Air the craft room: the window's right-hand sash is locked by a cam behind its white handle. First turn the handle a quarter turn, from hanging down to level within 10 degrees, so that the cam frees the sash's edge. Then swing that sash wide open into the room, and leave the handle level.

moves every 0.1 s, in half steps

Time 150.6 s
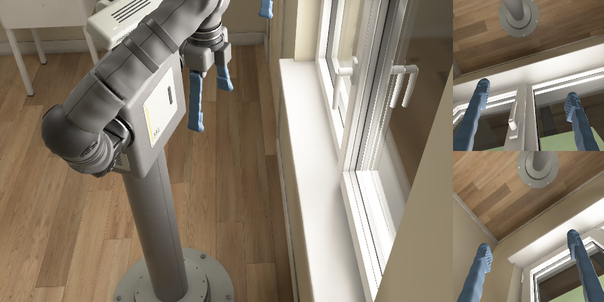C545 R484674453500600500540500591124e424654415 L522664539500600500541500591124e483640601

hold
R500500500507496503500
R501502502519490506500
R503504505533482513500
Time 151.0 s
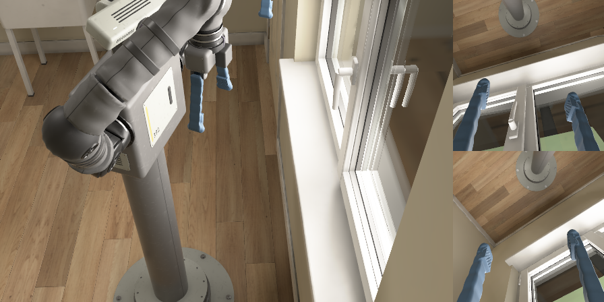C545 R484674453498600505538496592124e425654414 L522664539500600500541500591124e483640601

R503506508548476520497
R505508511557470524500
R507508514563470525497
R511510516566470525500e538540474
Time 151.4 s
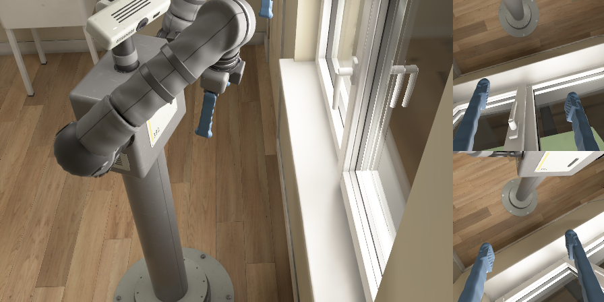C545 R485676455483593533525472592118e429660410 L522664539500600500541500591124e483640601

R514510520566470525495e540540477
R519512524566472525500e547548477
R521514527567472524495e558562472
R528518530567474524500
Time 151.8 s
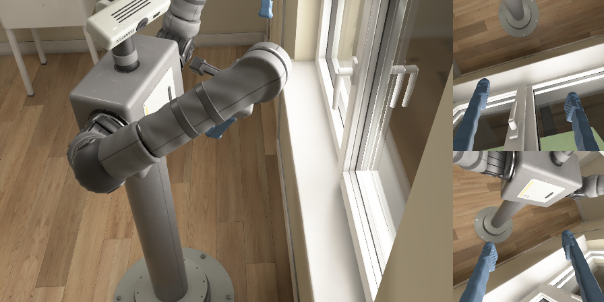C545 R488678459464572559517443580108e437667406 L522664539500600500541500591124e483640601

R531520535569476523492
R538524542569480523500
R546528549571484522490
R557534558572488523500
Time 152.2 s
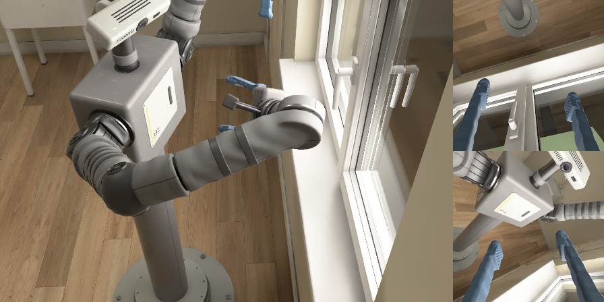C545 R494682465449541576517419556090e448679403 L522664539500600500541500591124e483640601

R567540570572494523492
R580548578571502522500
R588552585567512520495
R594556588561522519500
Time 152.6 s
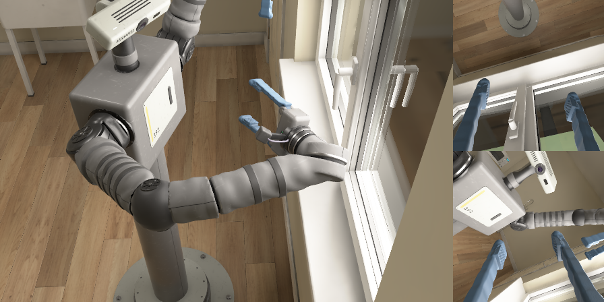C545 R504688476445508583526407526077e459692403 L522664539500600500541500591124e483640601

R598558590555530520500e550564512
R601558591551538521500
R604558591548546520500
R603558587545552520500
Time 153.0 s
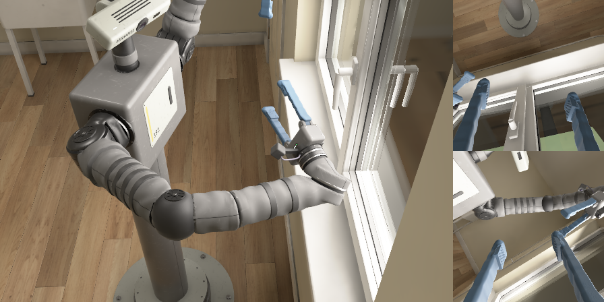C545 R522698492464473589538408488077e467702405 L522664539500600500541500591124e483640601

R600556579544556521500
R595550571546558522500
R587544564548558520500
R580540557551558518500
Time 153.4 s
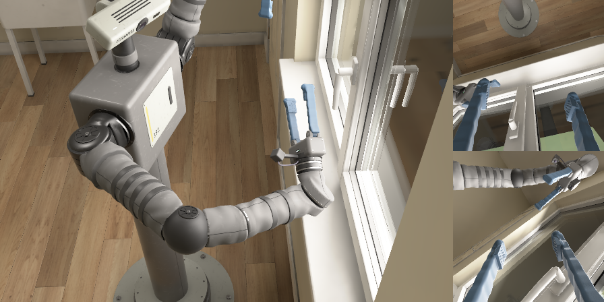C545 R537706504495448585539421454077e471716406 L522664539500600500541500591124e483640601

R574538548552556515500
R569534540554552512500
R563530535556550508500e533640562
R558526528560546503500
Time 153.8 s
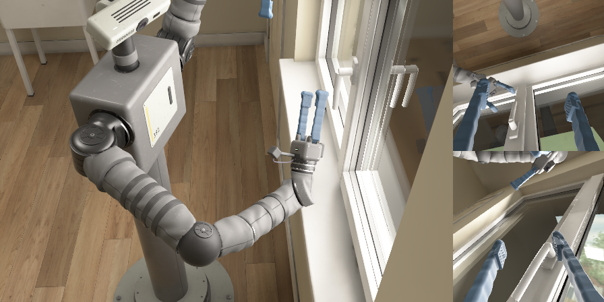C545 R548711510519425564527441424077e475736412 L522664539500600500541500591124e483640601

R552522523562544499500
R548520518560538495500
R547520516556532493500
R546522514542524493500
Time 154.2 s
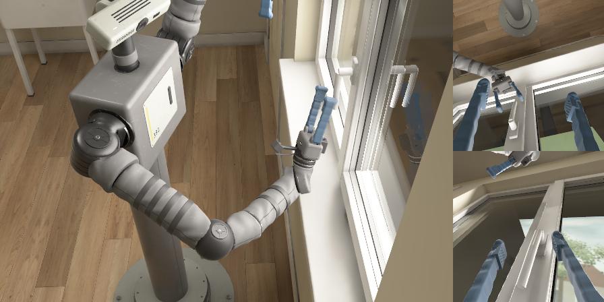C545 R556714513526409533508468405077e481758429 L522664539500600500541500591124e483640601

R549524515
R540518512
hold
R511504505
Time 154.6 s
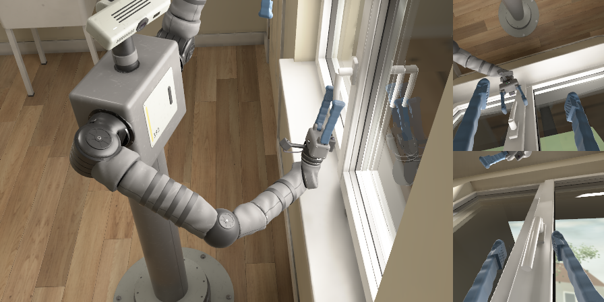C545 R561717515526407525504475403077e485764442 L522664539500600500541500591124e483640601

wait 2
R500500500
R500500500500500500460
R504504495498500501460
R506506491496502501460
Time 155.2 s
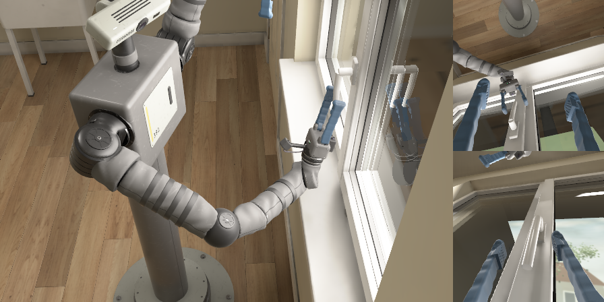C545 R562717515527407525504475403077e485764442 L522664539500600500541500591124e483640601

R508506483488502501500
R504502478483502500500
R503498469473500499460
R501494463466500499463
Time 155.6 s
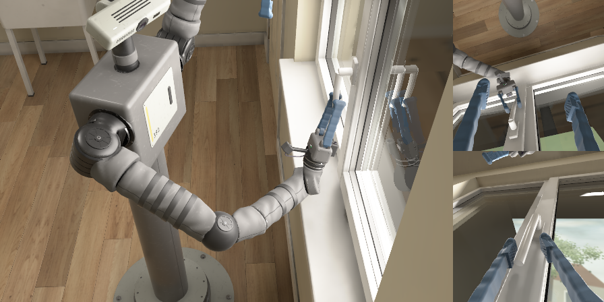C545 R562718513527409532503468405038e484761437 L522664539500600500541500591124e483640601

R504490449458500499500
R504484432456502499500
R505476426453502498500e470400397 L498500494
R504466434451502500500
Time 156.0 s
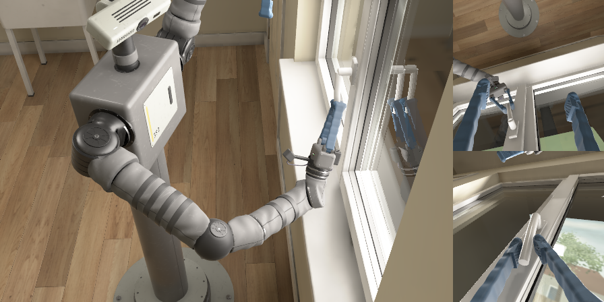C545 R563717508527419552504447415017e481751424 L522664539500600500541500591124e483640601

R503460437451502500500
R504454439453502498500
R504448442453502498500
R503444444454504497500
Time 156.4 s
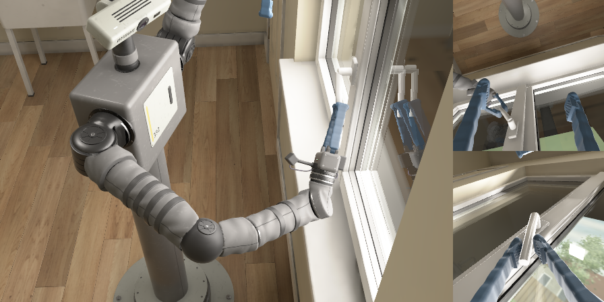C545 R563714502527437573504425434017e476734412 L522664540500600500541500591124e483640601

R504440449456504496500
R503436454459504497500
R502432457459502497500
R501428463459502497500
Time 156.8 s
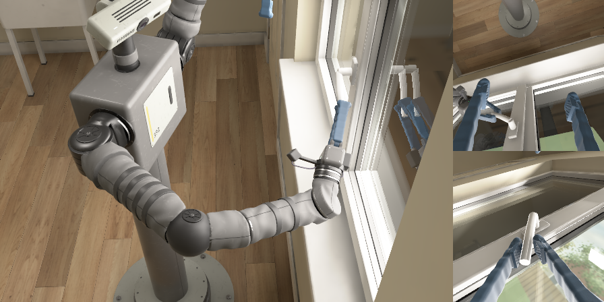C545 R563710497527459587503410456016e471718406 L522664540500600500541500591124e483640601

R503424469459502497500 L498498497
R502422474459502497500
R501420480459502497500
R501410487461502496500 L499500498
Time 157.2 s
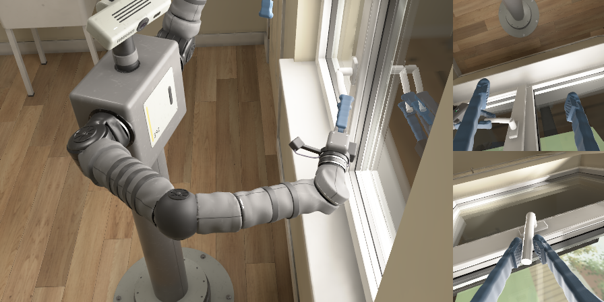C545 R563704494527483595503402481016e467701406 L522664539500600500541500591124e483640601

R500414490465502495500
R499422496472502495500
R499438498485502496500
hold
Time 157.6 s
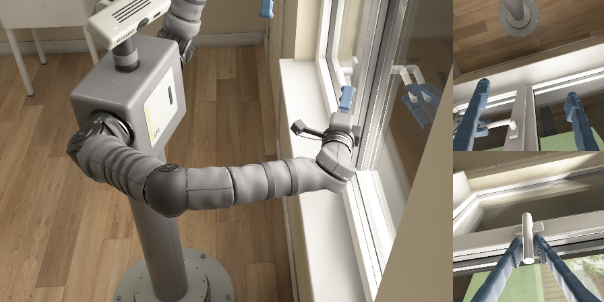C545 R564698493527502596501400502016e465688410 L522664539500600500541500591124e483640601

hold
hold
R496458501
R484462499505498497500e492492498
R469466497505492497500e487494492
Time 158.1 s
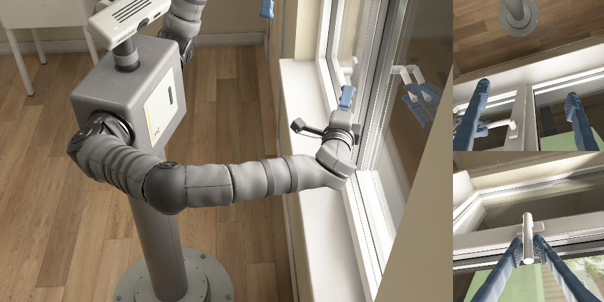C545 R563698493527503596501400503016e465687410 L522664539500600500540500591124e483640601

R438470491506484498500e479496483
R411476486506476498500e467500474
R384480475506470498500e456502464
R368482467506466498500e449506457
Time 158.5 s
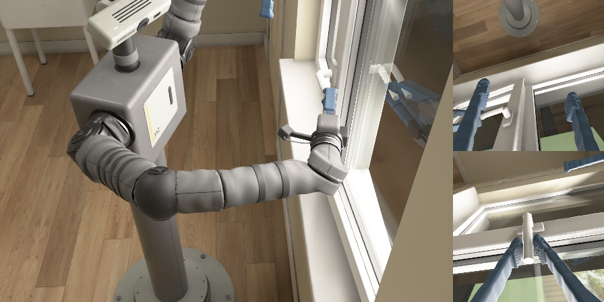C545 R550698490515503599501400503016e460687406 L522664539500600500541500591124e483640601

R357484457507464500500e440508454
R356484449506466501500e433510451
R357484440506470501500e427512450
R363484434504474499500e419514449
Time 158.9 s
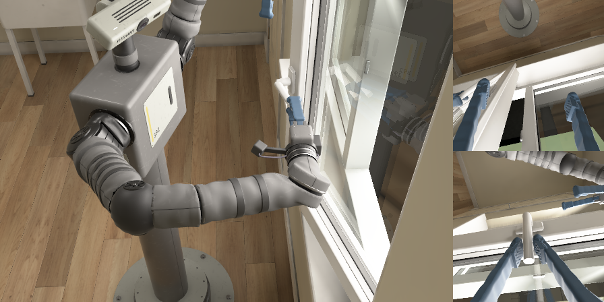C545 R528698483497502600500400502016e450688399 L522664539500600500541500591124e483640601

R367484426504478499500e412518449
R370484420504484499500e403522450
R375484413506488498500e396528450
R381484407e388534453
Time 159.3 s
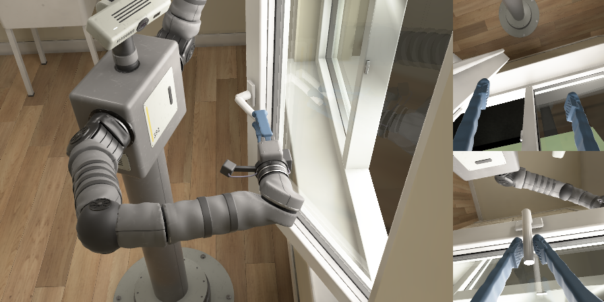C545 R507698470488502599499400502016e436692391 L522664539500600500541500591124e483640601

R386484401507498500500e383540457
R393484397507504500500e377548463
R401484391507508500500e375556469
R405484386507512500500e377564475
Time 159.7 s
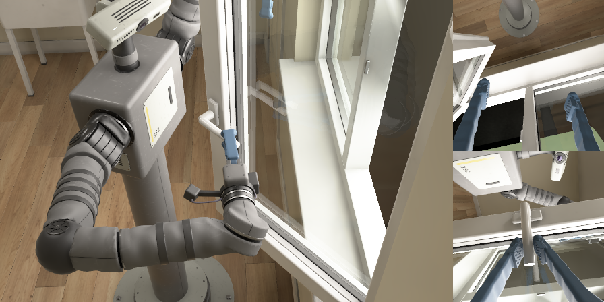C545 R491698454489501599498400501016e417699384 L522664539500600500541500591124e483640601

R414482382507518500500e378570482
R421482377508522502500e382576491
R427482373510526500500e391584497
R434482368510528500500e403582503
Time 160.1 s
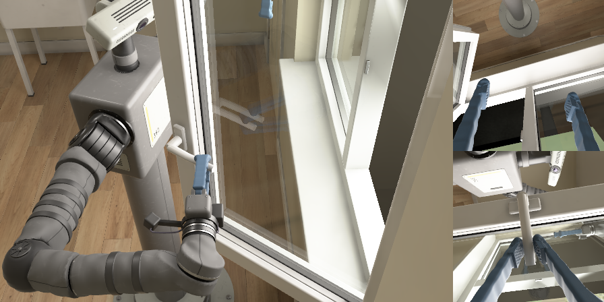C545 R478698435501499600498400499016e398711382 L522664539500600500541500591124e483640601

R442480365510532500500e414576508
R451480364510536500500e424564513
R460480367508536502500e439552513
R468480376508536502500e455540512
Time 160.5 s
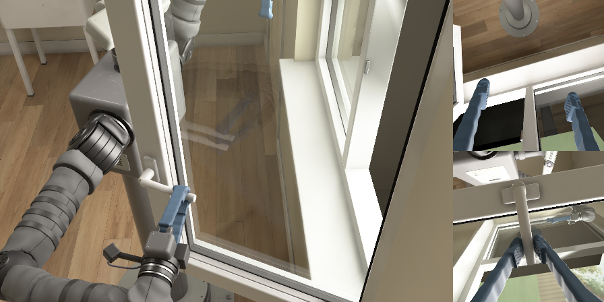C545 R469698414519497598498400497016e385722384 L522664539500600500541500591124e483640601

R479480391508532502500e470530509
R486480405508528502500
R494480427508522502500
R500480447507518500500
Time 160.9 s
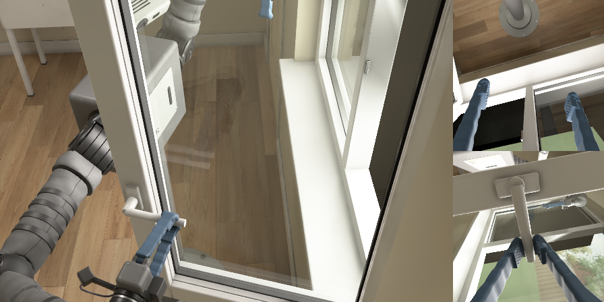C545 R466698398533496594499400496016e381726385 L522664539500600500541500591124e483640601

R503480466
R505494479506508501534
R508494490
hold
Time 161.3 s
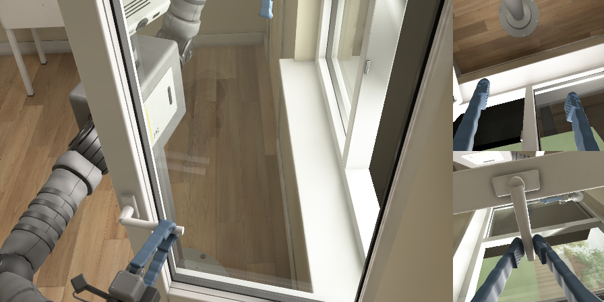C545 R465698395537494593498400495016e380726385 L522664539500600500541500591124e483640601

hold
hold
hold
R503506501501502502500
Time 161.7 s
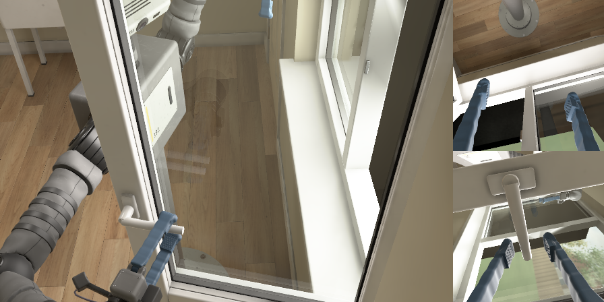C545 R466696395537493593498400493050e381726385 L522664539500600500540500591124e483640601

L500500500
hold
R502502499
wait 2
R500502500
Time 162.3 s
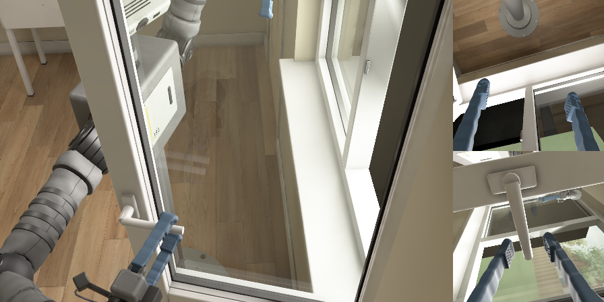C545 R467697395538493592499400493050e380726385 L522664539500600500541500591124e483640601

hold
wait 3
R483502485500500500520
R466502468
R439504443
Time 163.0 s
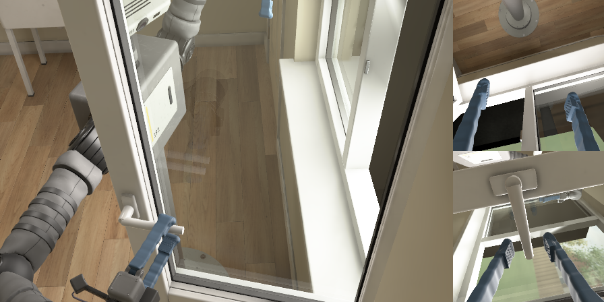C545 R465697393538493592499400493050e380726385 L522664539500600500541500591124e483640601

R425506426
R424506424
R433502434
R457500459
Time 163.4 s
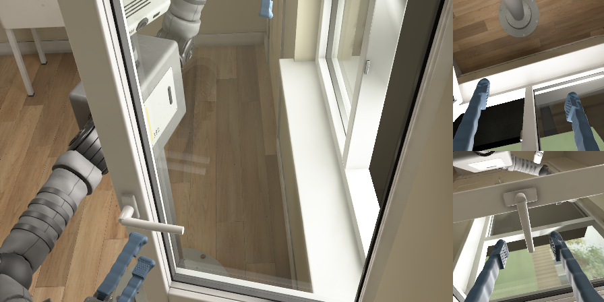C545 R453698382538493592499400493070e380726385 L522664539500600500541500591124e483640601

hold
hold
hold
hold
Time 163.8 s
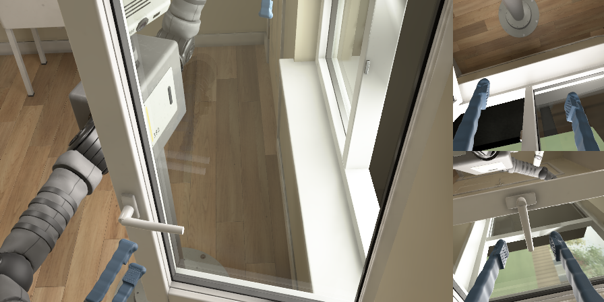C545 R450698379538493592499400493070e380726385 L522664539500600500541500591124e483640601

hold
hold
R499500498
hold
hold
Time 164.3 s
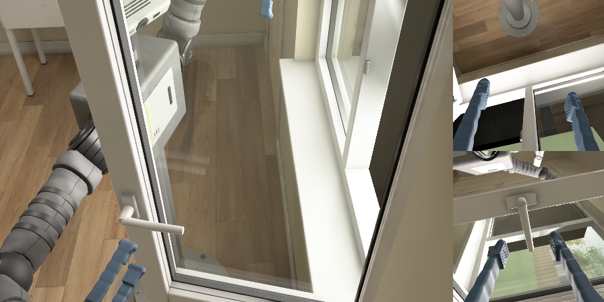C545 R450698379538493592499400493070e380725385 L522664539500600500541500591124e483640601

hold
hold
hold
hold
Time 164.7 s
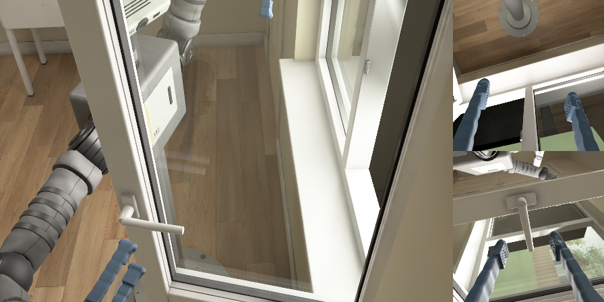C545 R450698379538493592499400493070e380725385 L522664539500600500541500591124e483640601

hold
hold
hold
hold
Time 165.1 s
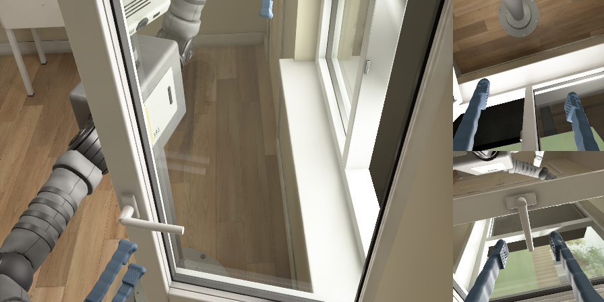C545 R450698379538493592499400493070e380725385 L522664539500600500541500591124e483640601

done
